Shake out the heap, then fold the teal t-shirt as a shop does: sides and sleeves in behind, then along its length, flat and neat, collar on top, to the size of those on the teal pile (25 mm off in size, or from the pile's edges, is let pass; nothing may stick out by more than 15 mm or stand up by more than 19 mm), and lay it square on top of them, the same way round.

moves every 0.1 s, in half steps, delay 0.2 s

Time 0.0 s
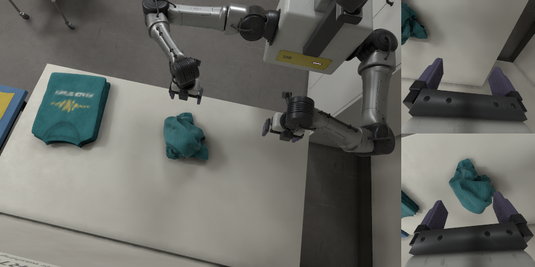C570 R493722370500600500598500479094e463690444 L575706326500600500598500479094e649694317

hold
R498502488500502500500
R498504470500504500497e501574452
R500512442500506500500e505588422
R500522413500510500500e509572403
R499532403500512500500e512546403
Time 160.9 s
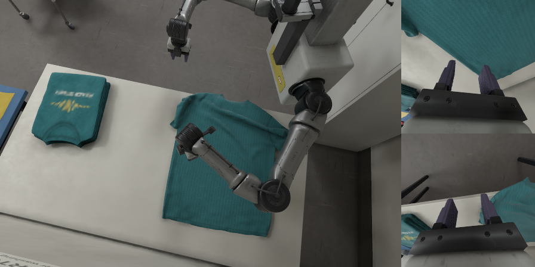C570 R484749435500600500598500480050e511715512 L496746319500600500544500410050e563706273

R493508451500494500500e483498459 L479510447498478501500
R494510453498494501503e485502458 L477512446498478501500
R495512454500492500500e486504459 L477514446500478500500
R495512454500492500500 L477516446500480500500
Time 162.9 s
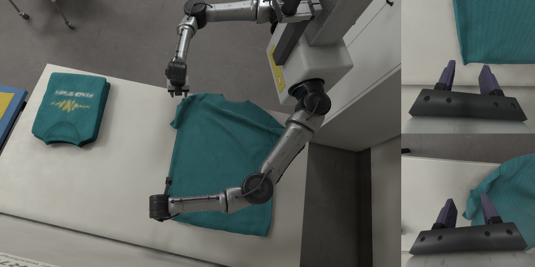C570 R483766397500600500600500504051e502723477 L473766265501600500593500464050e553714279

R502500499500500500505 L500500500
hold
hold
hold
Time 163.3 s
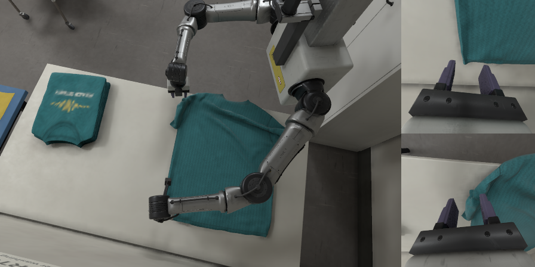C570 R483766397500600500600500505046e502723476 L473766265500600500594500465050e553714280

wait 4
L498500501
hold
hold
hold
R499500498500494500503 L499500498
R499500496500486500496 L499500498500498500500
R499502493500476500500 L499502498500494500500
R498506491500468500491 L499504498500494500500
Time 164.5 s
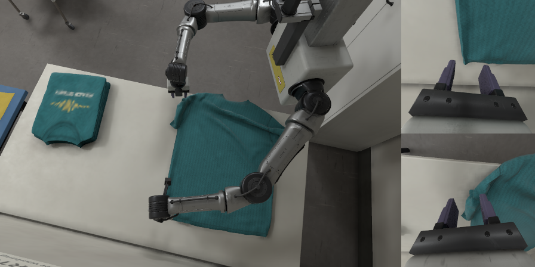C570 R483766397500600500600500506046e502723476 L472766265500600500594500465050e552714280

R497508490500464500500 L499508498500494500500
R498510491500464500488e500496494 L500512500500492500500
R499512493500464500500e499496490 L500514500500492500500
R499514493500464500500e500500494 L499516498500492500503
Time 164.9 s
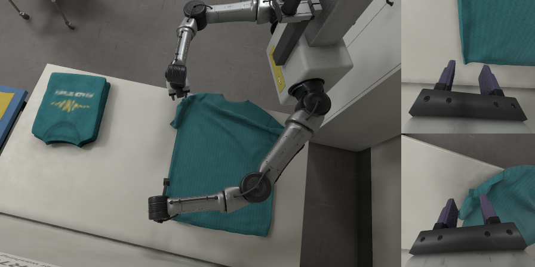C570 R483767395500600500597500524047e502723474 L472766264500600500595500469050e552714280

R499518493500464500500e500504494 L499520498500492500500
R499518493500464500495 L499520498500492500500
R499518496500464500500 L500520500500492500496
R500520497500466500500 L500520500500492500495
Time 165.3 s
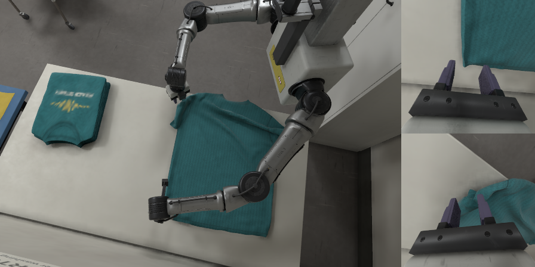C570 R483770393500600500585500552037e502723473 L472770264500600500597500475053e551716281

R500522500500468500500 L500522500500494500500
R500524500500472500497 L500524500500496500500
R500528500498482501500 L500528500
R502532499498490501497 L500532500
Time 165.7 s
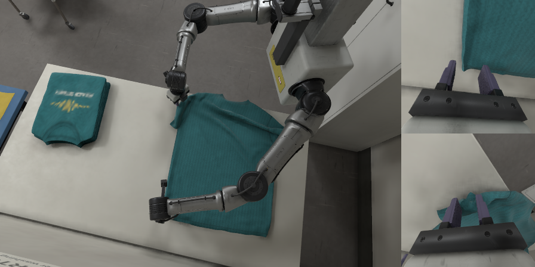C570 R483774392500600500569500572032e502725472 L472775264500600500598500481048e551718282

R503534500500494500500 L500532500
R503532500 L500530500
R502524499500498500500 L500522500
R500516500500498500500 L500514500
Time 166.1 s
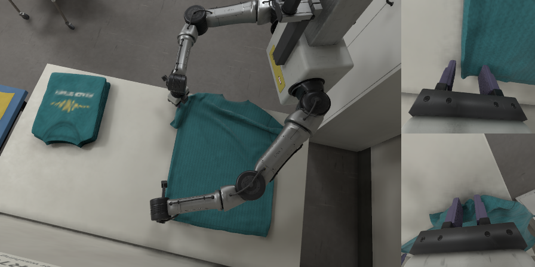C570 R483781392500600500561500579026e503728471 L472781264500600500598500481048e550721283

R500510500
R501508502500500500505
hold
hold
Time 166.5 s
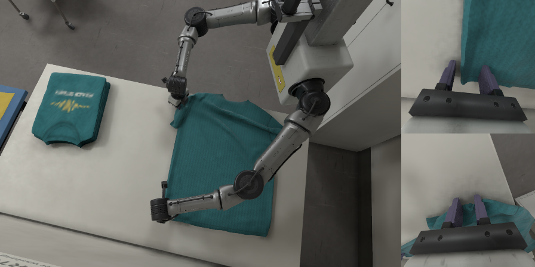C570 R483784392500600500560500580026e503730471 L472784264500600500598500481048e549723284

hold
R503508503500500500497
hold
hold
R503508503501500502492 L503504500501498502490
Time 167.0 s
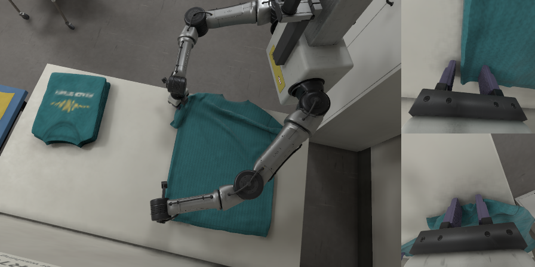C570 R483784392500600499560500580031e503730471 L472784264500600500598500481048e549723284

hold
R501508502501502502497 L501502502500500500500
L501504502
hold
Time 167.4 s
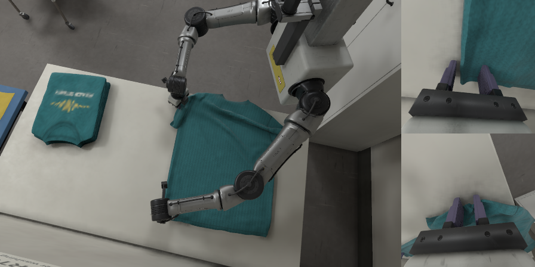C570 R483784392500600500560500580021e503730471 L472784264500600500598500482041e550723284

hold
R501508502500500500496 L501502502500500500490
hold
hold
hold
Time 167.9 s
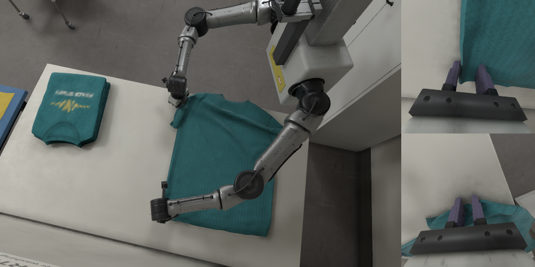C570 R483784392501600500560500580018e503730471 L472784264500600500598500482030e550723284

R500508500501500502493 L500504500501500502490
hold
hold
hold
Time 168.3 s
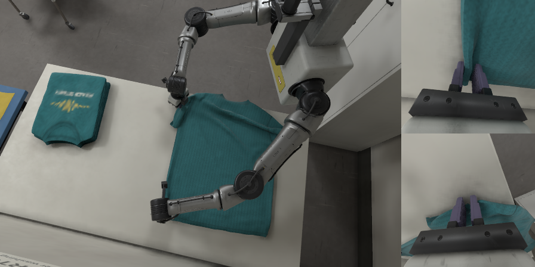C570 R483784392501600500560500580013e503730471 L472784264500600500598500482019e550723284

R501508502500502500495 L503504500500500500491
hold
L501504502
R504508502501500502500
L501504502500500500495
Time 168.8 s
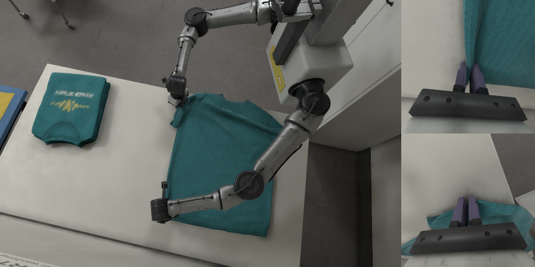C570 R483783392501600500560500580008e503730471 L472784264500600500598500482011e550723284

L501504502500500500495
hold
hold
hold
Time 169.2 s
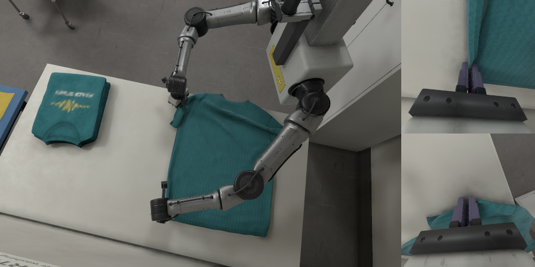C570 R483783392500600500560500580007e503730471 L471784264500600500598500482005e550723284

L503504500500500500490
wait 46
R498498501500498500500
R496488501500494500500
R487484500501488502500
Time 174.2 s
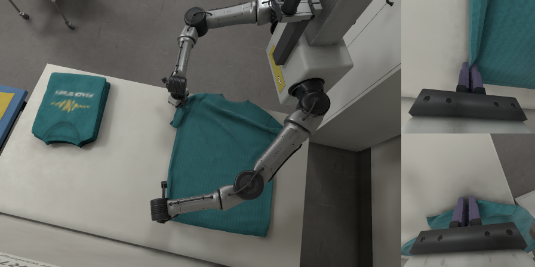C570 R483783392500600500560500580007e503730471 L471784264500600500598500482004e550723284

R479484497501484502495
R475488495500484500500
R476494497500484500500
R482498497500488500500
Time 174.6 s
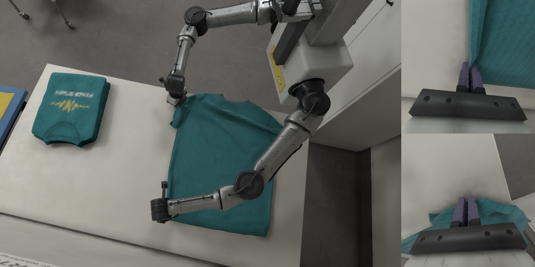C570 R481781392500600500555500583005e503728470 L472784264500600500598500482004e550723284

R487500498500494500500
hold
hold
hold
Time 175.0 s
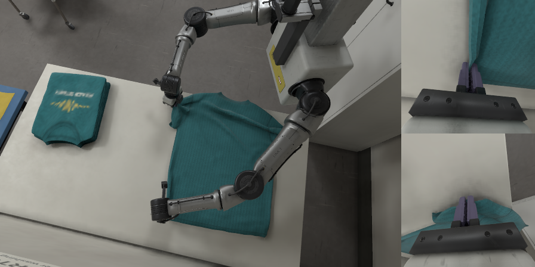C570 R476780391500600500546500589003e503727468 L472784264500600500598500482004e550723284

hold
hold
R501502502
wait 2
R501500502
hold
L503502500
R503492500 L503500500
R507484499 L504494499
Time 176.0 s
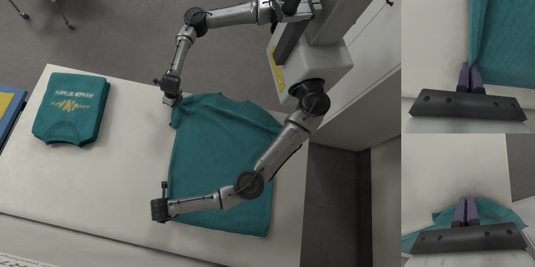C570 R476780391500600500546500589003e503727468 L472784264500600500598500482004e550723284

R516470497500502500500e495478504 L509486498
R523460496500504500500 L512478498
R527454495500504500500 L516476497
R532458494500504500500 L516476497
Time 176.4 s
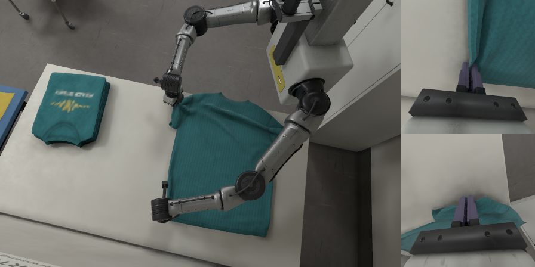C570 R477777391500600500547500588003e502725469 L473783264500600500598500482004e551722282

R538460492500506500500 L520478496
R543462492 L520480496
R546466489500504500500 L523482493e526482481
R549470490500504500500 L525482495
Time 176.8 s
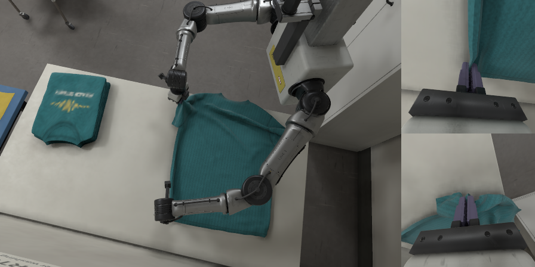C570 R484767390499600500550500587003e501720470 L476778263500600500598500482004e556720278

R553474489502504499500 L527484495
R555478490500504497500 L529486494
R556484489499504498500 L529488494
R556488489500506500500 L529490494
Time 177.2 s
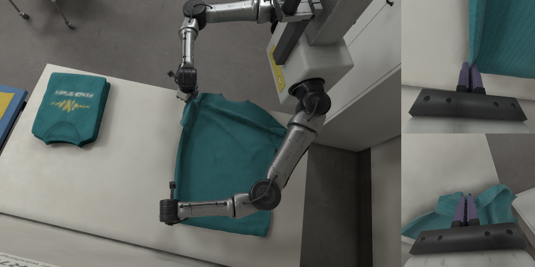C570 R495760388499600500553500585003e501717469 L481774262500600500598500482004e562717274

R559494489 L529494494
R561500488500504500500 L530498492
R561506488500504500500 L529500494
R556510489500504500500 L529502494
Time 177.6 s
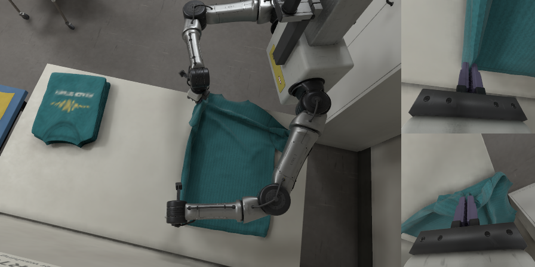C570 R507758385499600500556500583003e501717467 L488772261500600500598500482004e568715270

R555514490499504498500 L529504494
R553520489499504498500e503510479 L529508494
R552526490502506499500 L527510495
R548528491 L525512495
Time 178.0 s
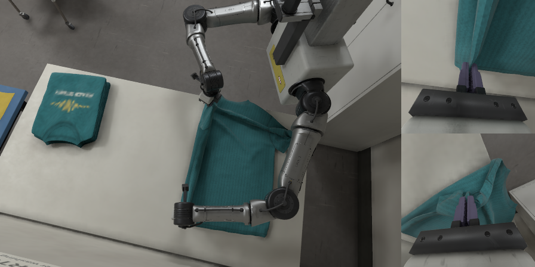C570 R519760383499600500558501581003e502720463 L494772260500600500598500482004e575715267

R543532492500504500500 L522512495
R540536492500504500500 L520516496
R536540493499504498500 L519518497
R532542494499504498500 L516518497
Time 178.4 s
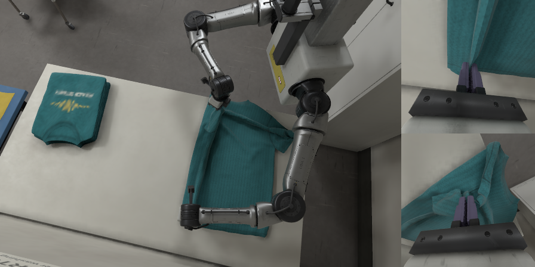C570 R530766381500600500561500579003e503723458 L499774258500600500598500482004e580715265

R525538495500504500500 L512518498
R517534496500504500500 L509516498
R510524497 L506512498
R507514499500502500500 L503506500
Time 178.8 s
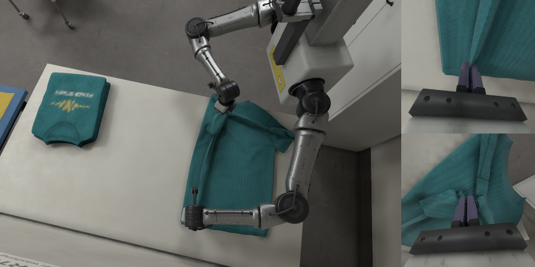C570 R537774380500600500563500578003e504729455 L502778258500600500598500482004e582716265

R503506500 L501504502
hold
hold
hold
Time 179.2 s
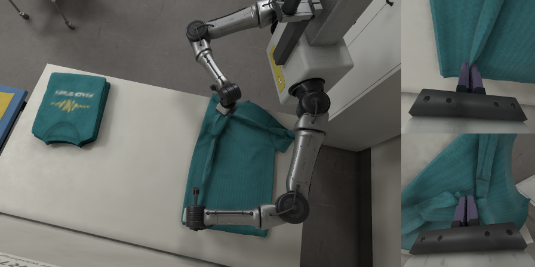C570 R538778379500600500564500577003e505731454 L503780258500600500598500482004e583717264

hold
hold
R497500500
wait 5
R497500500 L502500499
R493502501
R487504503 L502502499
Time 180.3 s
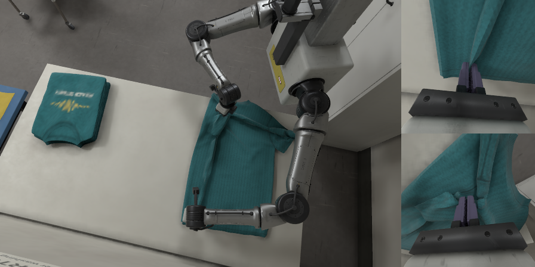C570 R538778379500600500564500577003e505731454 L503780258500600500598500482004e583717264

R484504506 L502504499
R480504507 L504504499
R481504506 L504504499
R483506504500502500500 L503504497
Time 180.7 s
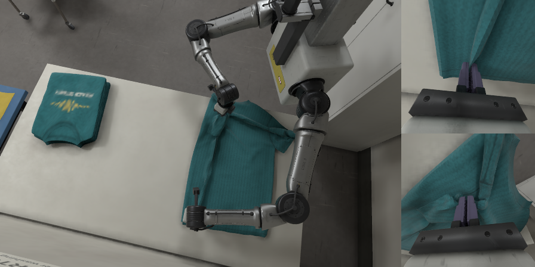C570 R535778380500600500564500577003e505731456 L504781258500600500598500482004e583717264

R485506505 L502504499
R490504503
R493502501 L501502502
L502502499
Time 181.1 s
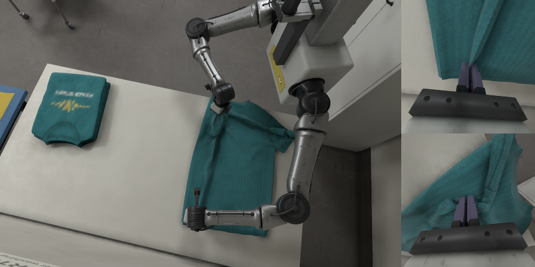C570 R532779381500600500565500576003e505731458 L504781257500600500598500482004e584717264

hold
hold
hold
R500500500500500500523 L500500500500500500522
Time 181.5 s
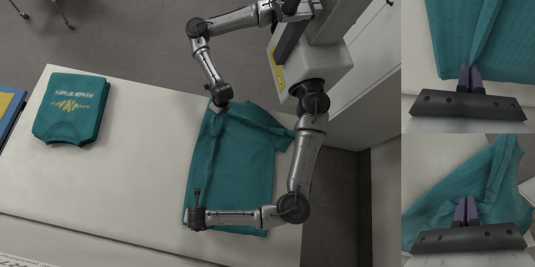C570 R531780381500600500565500576003e505731459 L505782257500600500598500482004e584717264

hold
hold
hold
hold
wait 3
